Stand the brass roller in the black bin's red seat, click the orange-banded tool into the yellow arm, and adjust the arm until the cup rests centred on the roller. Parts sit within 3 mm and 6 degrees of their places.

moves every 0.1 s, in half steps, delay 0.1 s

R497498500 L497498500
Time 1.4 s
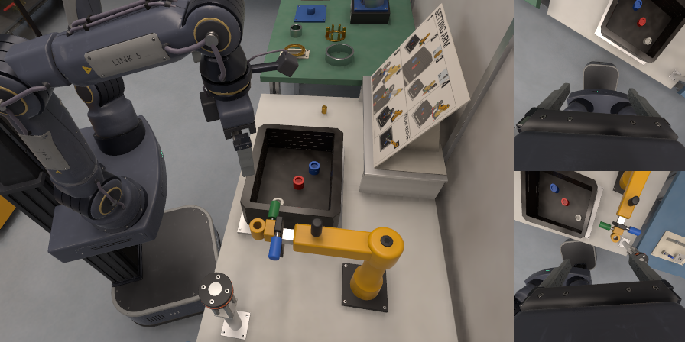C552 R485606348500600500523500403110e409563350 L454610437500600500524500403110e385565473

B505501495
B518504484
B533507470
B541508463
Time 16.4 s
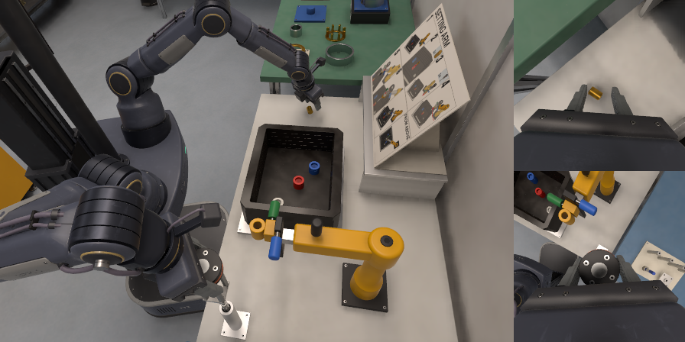C552 R471631302527595513541500409064e381600295 L536710490526593527563505423045e463602463

L499496499506464497500
L500496500506464497500
L499496499506464494500
L497498500506462494500
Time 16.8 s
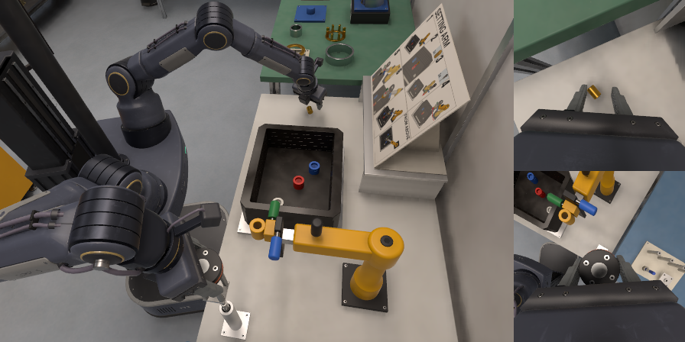C552 R471631302527595513541500409064e381600295 L536709489520591537581505442045e465606453

L497498500506464497500
L497498500506464497500
L497496500506464494500
L496496498506464494500
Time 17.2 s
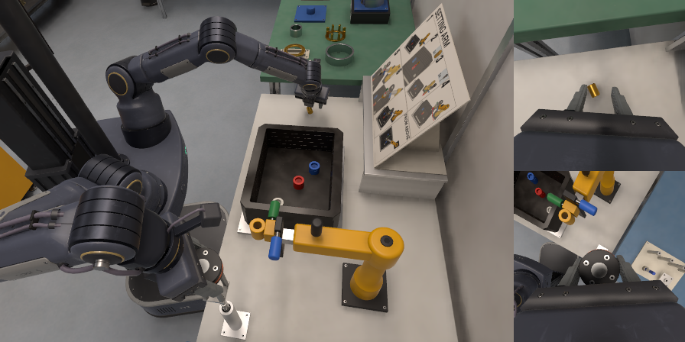C552 R471631302527595513541500409064e381600295 L535709489512589545594505466045e466611446

L497496497504464496500
L496498498504464496500
L496498498504466496500
L496498498506466497500
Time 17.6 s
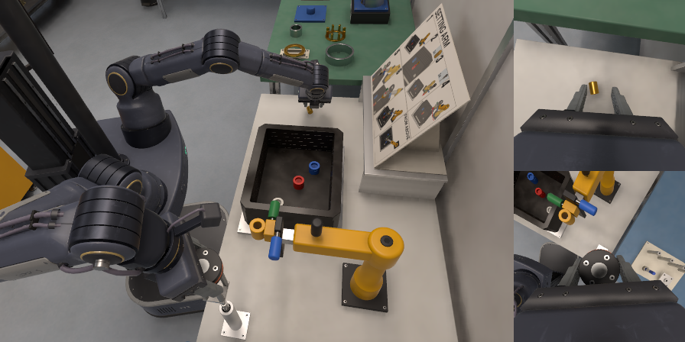C552 R471631302527595513541500409064e381600295 L535709488502587550600502492045e468617442

L499498499506472497500
L497498500503476497500
L497498500501484499500
L497498500501488499500
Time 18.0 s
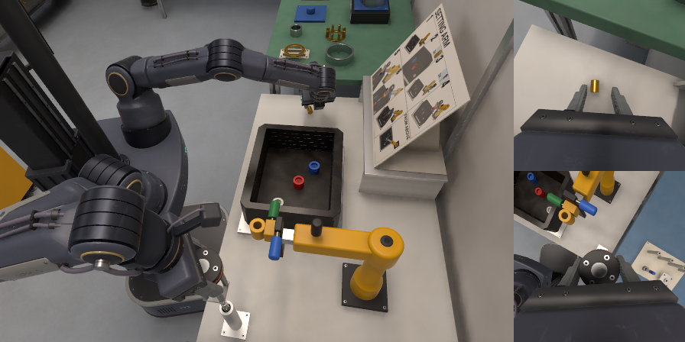C552 R471631302527595513541500409064e381600295 L535708488494585552599500512045e470623442

hold
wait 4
L497500503
hold
hold
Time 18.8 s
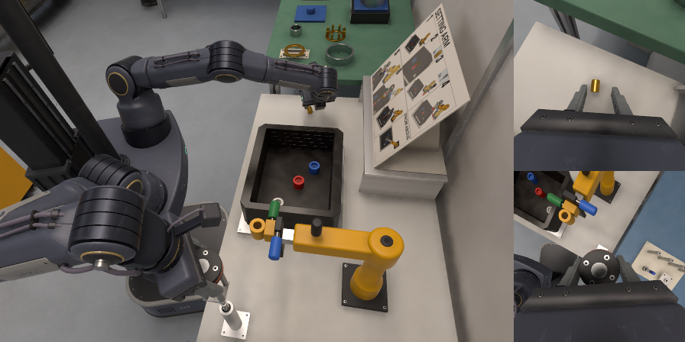C552 R471631302527595513541500409064e381600295 L535708488492585552599500515045e470625442

hold
L493510504500500500491
L489522505
L487530507500502500500
L489530505
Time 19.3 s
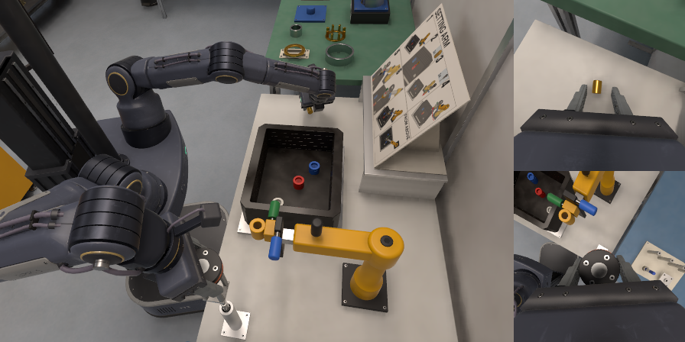C552 R471631302527595513541500409064e381600295 L533712488492585552599500515045e470625442

L491526505
L496518504
L498508504
L499502501
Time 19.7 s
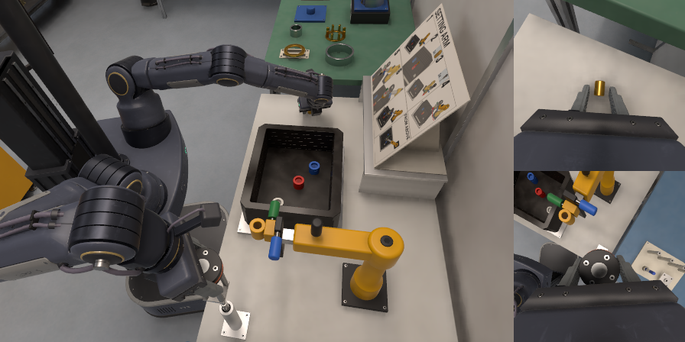C552 R471631302527595513541500409064e381600295 L532716489492585553599500514036e471628442

hold
L499500501500500500464
L499498501
hold
hold
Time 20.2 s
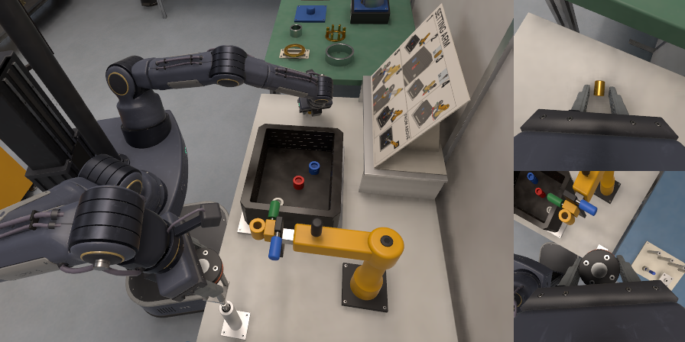C552 R471631302527595513541500409064e381600295 L532717489492585553599500514028e471628442

hold
hold
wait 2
R497474503 L499478499496500498500
R497448503 L499454496494500497500
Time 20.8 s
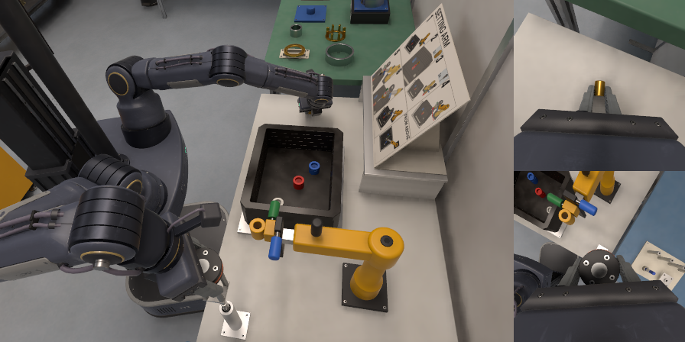C552 R471629302527595513541501409064e381600295 L532715489493585552599500514019e470627442

R497420506 L500426492490498496500
R500404508e529462519 L499408487486498497500
R507396524496500498500e538456525 L498396483483498497500
R513398543494500497500 L496394476482498495500
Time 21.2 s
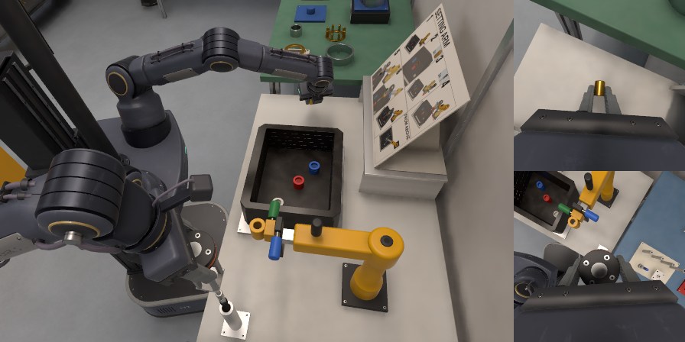C552 R471614303527595512541500409064e385594298 L533701487494589545599499515019e468617443

R518410563493500496500 L492400460476496495500
R524426574493500496500 L488414445472494494500
R529436583492500497500 L486432425468496492500
R531444587492500497500 L482454418466496491500
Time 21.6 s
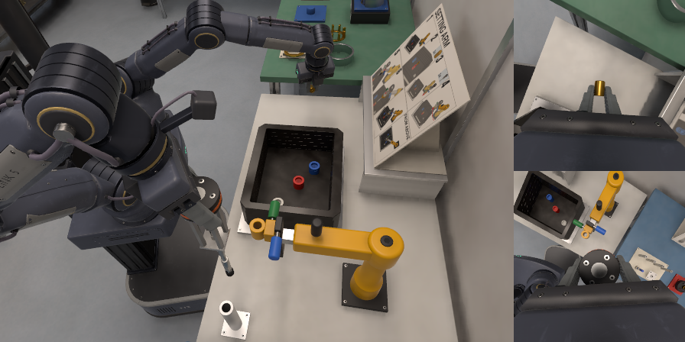C552 R476596316529595507541495409064e392584306 L531681477498596528598497518019e461601446

R529456585492500494500e534464545 L479474409465496492500
R528470578493500496500e529472539 L478486402463496491500
R527488568494500497500 L478494399463494491500
R523502558497500497500 L478496402465494492500
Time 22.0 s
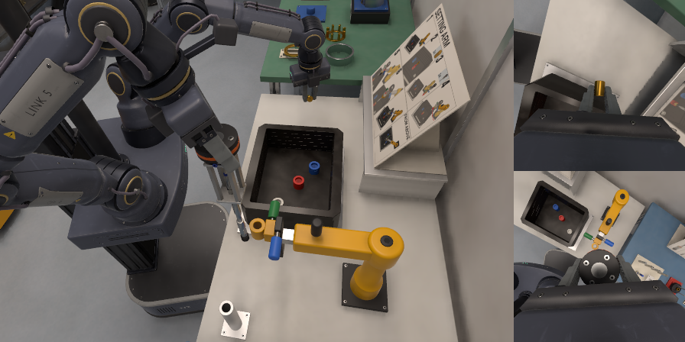C552 R483589333531595502541489409064e400575316 L527676457503600503597496522019e453590448

R516508546497500497500 L477498400463496491500
R511506531 L475498399465496489500
R505500517 L475496399465496489500
L478496399463496491500
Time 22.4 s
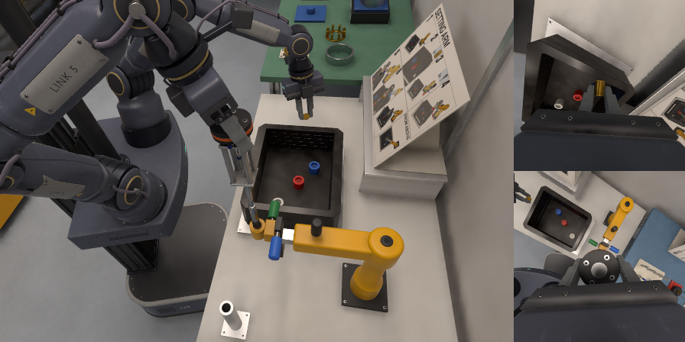C552 R487591341532595501540487409064e402572321 L523676436510597479596496526019e447584450

L478500402463496491500
R496498501 L478508405463496491500
L481524413463494491500
L483540425465496492500
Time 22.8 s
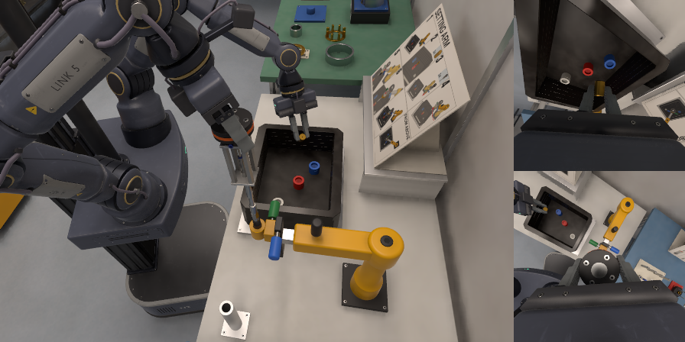C552 R487591341532595501540487409064e402572321 L518677415517588455595497530019e445581453

R497496503 L486556439468496492500
L488566450472496491500
L491566467477496494500
L495558480482498495500
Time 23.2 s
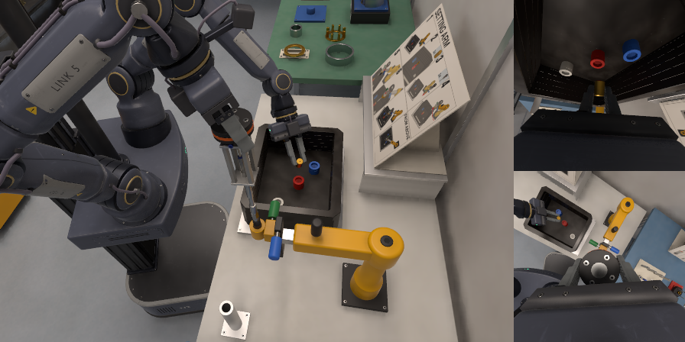C552 R487591341532595501540487409064e402572321 L516690402523575438594499534019e452587461

L496546487487500495500
L496532493492500497500
hold
L499504501
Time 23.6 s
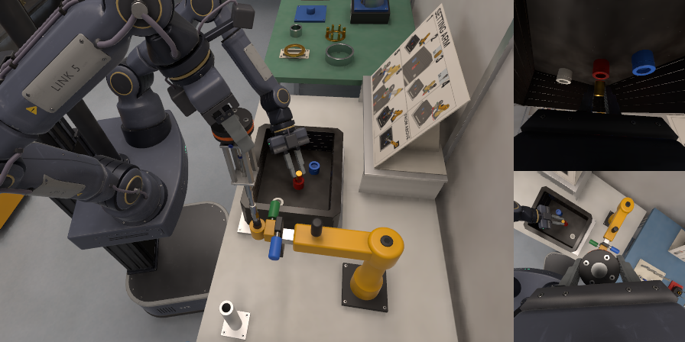C552 R487591341532595501540487409064e402572321 L515699400525569432594500534019e460598470

hold
hold
hold
R497500500 L499502501
R499502499 L500506503
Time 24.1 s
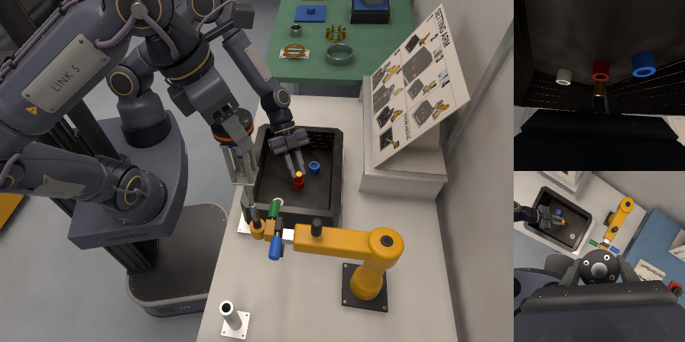C552 R487591341532595501540487409064e402572321 L516699400525569432594500534019e460598470

R499504499 L500508503
R499502501 L499508501
R497500503 L499506499
L500504497
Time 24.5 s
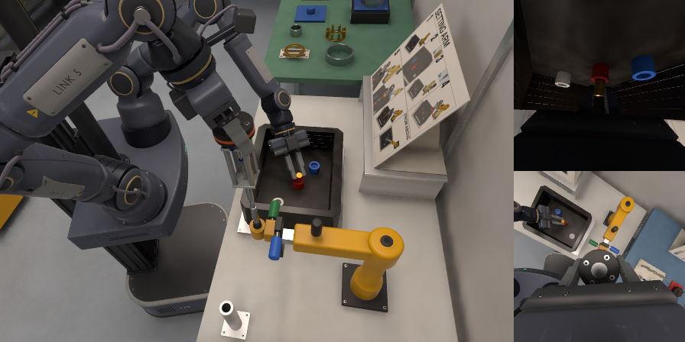C552 R488592341532595501540487409064e402572320 L516701400525569432594500534019e461600471

R496498504 L499502499496500498500
R494498506 L499502501492500497500
R493500507 L499504501487500495500
R494500506 L499504501487500495500e509530538
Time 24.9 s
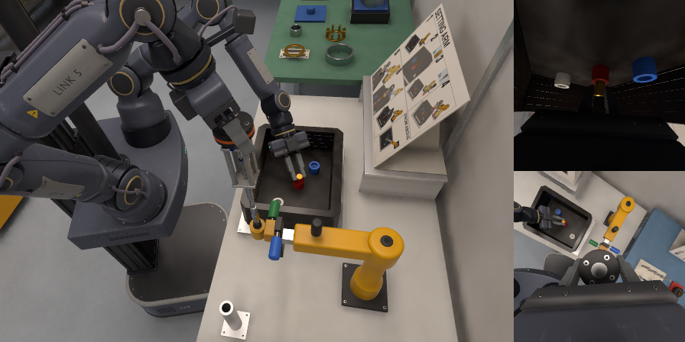C552 R487592341533595501540487409064e402572320 L516702399526567430594500535019e463603474

R496500504 L499502501492500497500
R499500501 L499500501
R499502499 L499502501
R497504497
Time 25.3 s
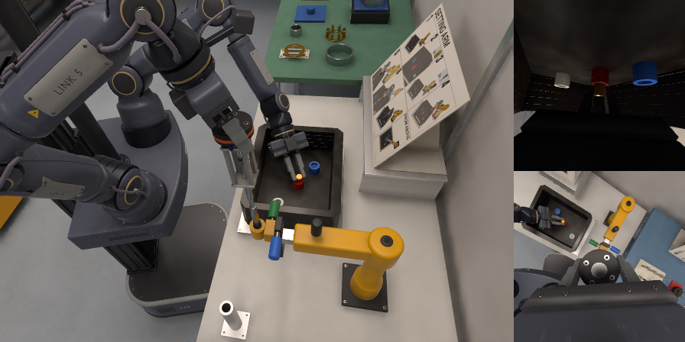C552 R487593342533595500540486409064e402573320 L516703400527562427594500534019e464606479

hold
L499500501
hold
hold
hold
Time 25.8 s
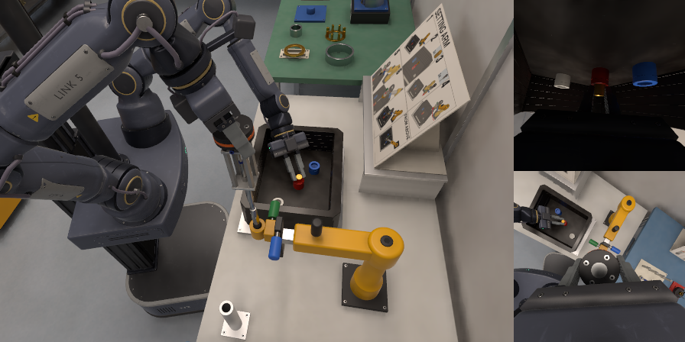C552 R487594341532595501540487409064e401573319 L516703400527562426594500534019e464607479

L499500501500500500511
hold
hold
hold
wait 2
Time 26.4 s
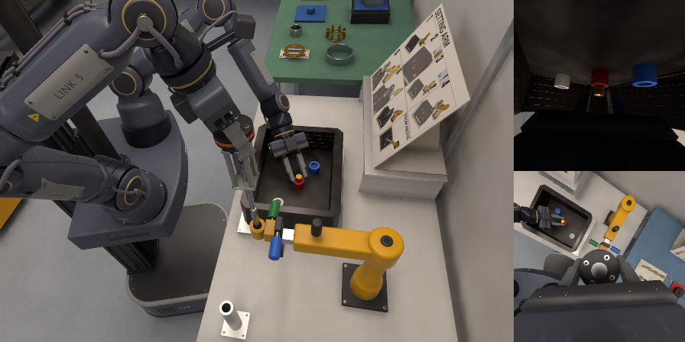C552 R487594341532595501540487409064e401573319 L516703400527562426594500534030e464607479

R499498501 L497496500500500500516
R502506493504500502500 L497478503499500499500
R505518485508500503500 L494456506499502499500
R506524480510500504500 L489430500496508498500
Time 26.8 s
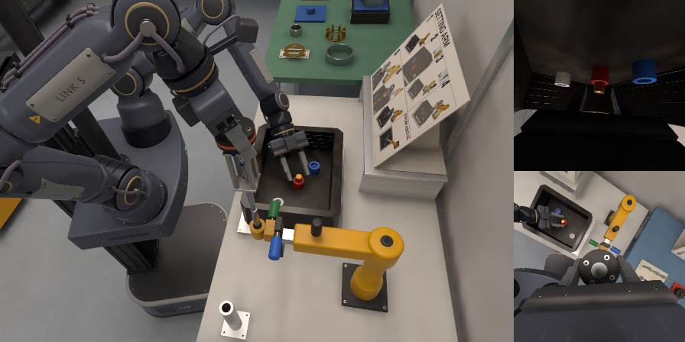C552 R488595340532595502540489409064e401573319 L516701400527562426594500534046e463606479

R505526482510500504500 L485412487494514500500
R505526485508500503500 L478412463492520500500
R505528485508500503500 L473414440487526498500
R503530489506500503500 L472422427484528498500
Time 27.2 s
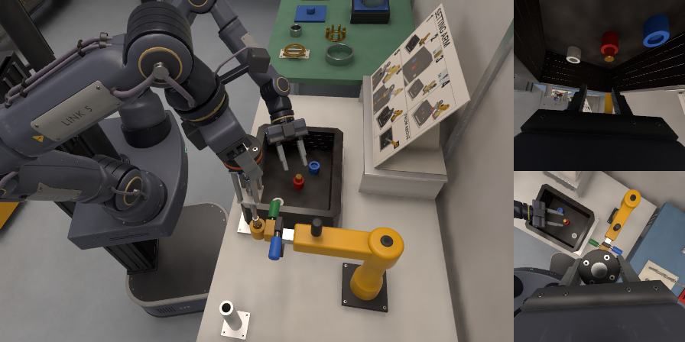C552 R490602336529595509541497409064e400573319 L512684395519558421597501524046e457595476

R502532493504500502500 L472422424484530498500
R500534497e497508489 L470424426487530498500
R499534499501500501500e497508486 L469424424486530500500
R496534501e497506489 L469426424484528498500
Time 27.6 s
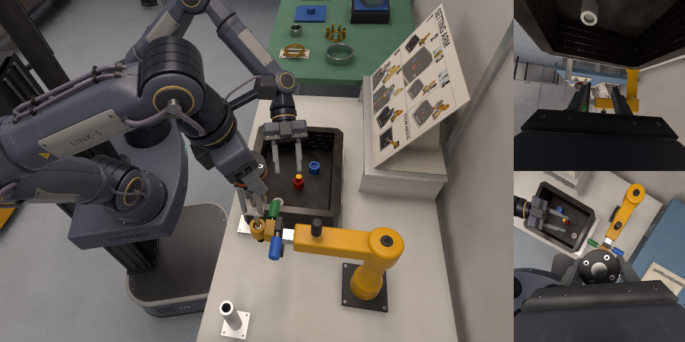C552 R491609334528595512541500409064e400574317 L506668379501550413600501502046e456592469

R497532503 L470432423486526497500
R496534501 L472446416489522500500
R496534501 L474464409492516500500
R496536501 L479486415
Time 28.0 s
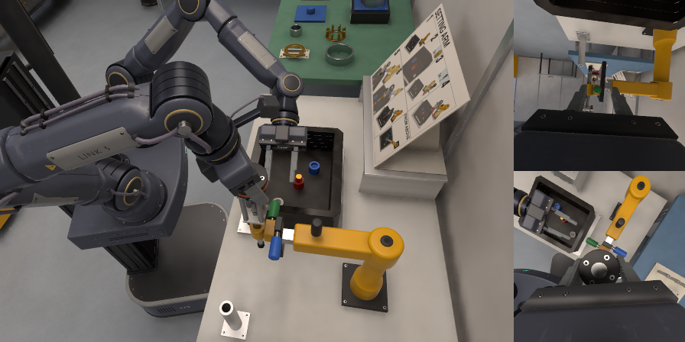C552 R491617334527595512541500409064e399576315 L501655362486542410599501484046e457593461

R497534503 L483498425499502499490
R497528503 L487508437
R497522503 L490510452
R496512501 L492510463
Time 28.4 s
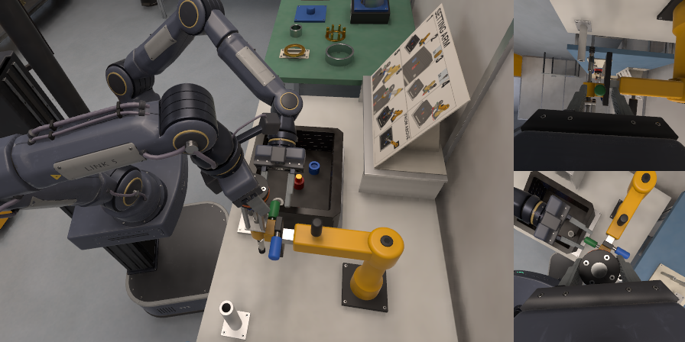C552 R491625334527596512541500409064e398576315 L498656346484541410598500482046e458596451

R496502501 L493508476
L496504487
L497502497
hold
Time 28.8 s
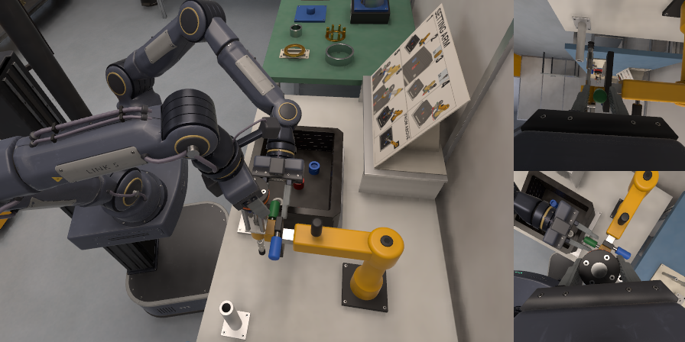C552 R491626334527596512541500409064e398576314 L497657342484541410598500482036e459598446

L497498503500500500464
hold
hold
hold
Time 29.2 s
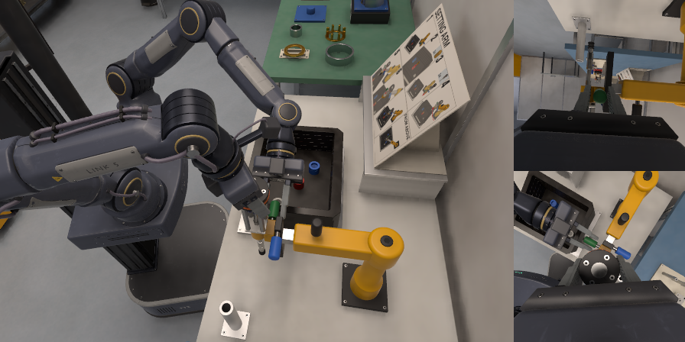C552 R491626334527596512541500409064e398576314 L497657342484541410598500482024e459598446

hold
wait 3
R496504501 L497496503
R496512501 L497492503
R496514501 L497490503
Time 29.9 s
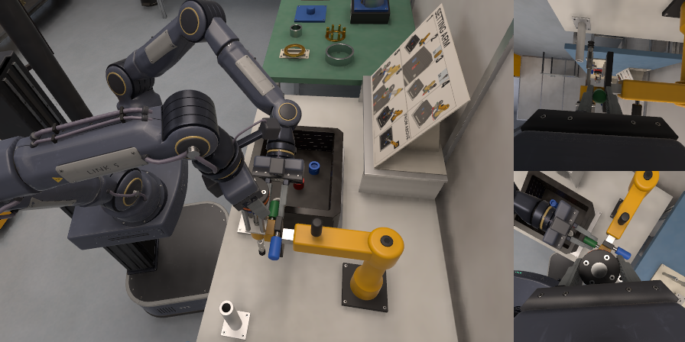C552 R491627334527595512541500409064e398576314 L497657342484541410598500483022e459598446

R496520501 L497488503
R496524501 L497486503
R494528500
hold
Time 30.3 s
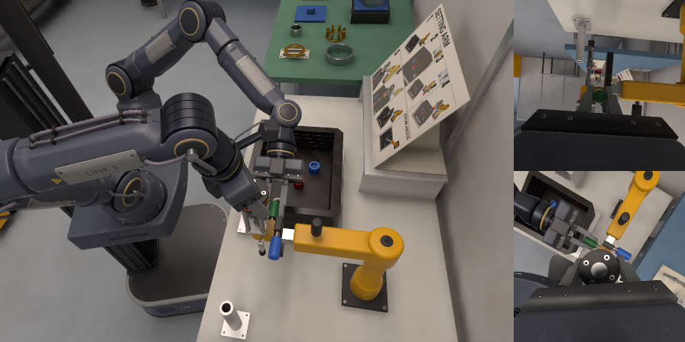C552 R491627334528595513541500409064e397577314 L497658342484542410598500482022e459598446

R496522498 L496480501497500500500
R496512498 L496482501
R494502500 L499486501497500500513
R496494501e504502499 L497490503
R496488501e504500499 L497492503
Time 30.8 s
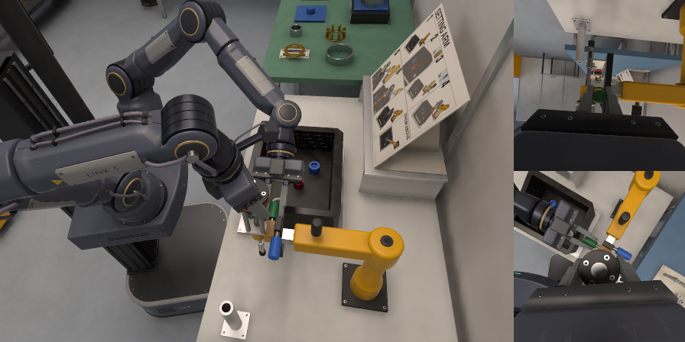C552 R491628334528595513541500409064e397577314 L497658342484542411598500483022e459598446

R496486501
hold
hold
hold
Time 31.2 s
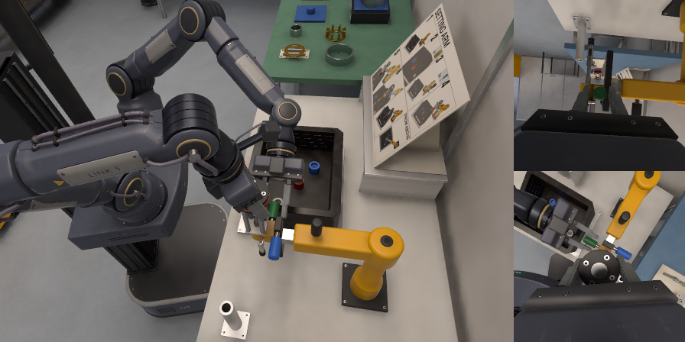C552 R490628334527596512541500409064e397577313 L497657342484541410598500483035e459598447

hold
hold
R496486501
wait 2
R497492503 L501490521500500500512
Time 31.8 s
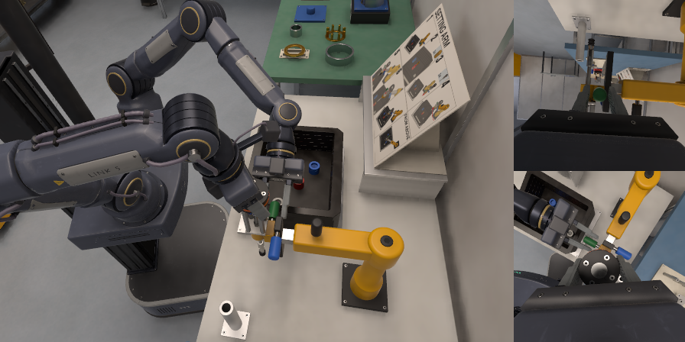C552 R490628334527596512541500409064e397577313 L497657342484541410598500483035e459598447

R497498506 L503482544
R501500518500508500500 L508472572
R504500535500516500500 L508468589
R509500555500524500500 L499470600
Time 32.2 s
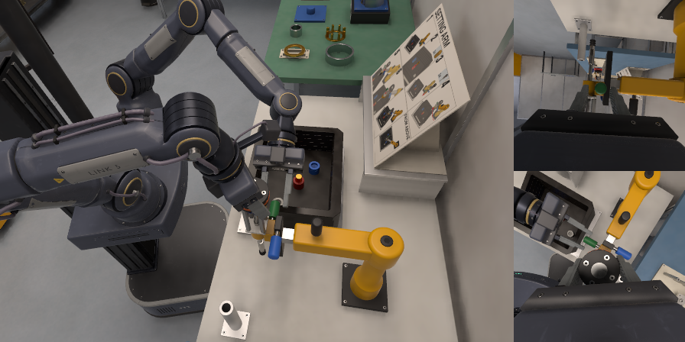C552 R491628335527596512539500408064e398576315 L498654350484541410598500483047e458595452

R513500571500532500500 L485478603
R515500582500536500500 L471484605
R514500587500536500500 L464490604
R517500589500536500500 L460492605
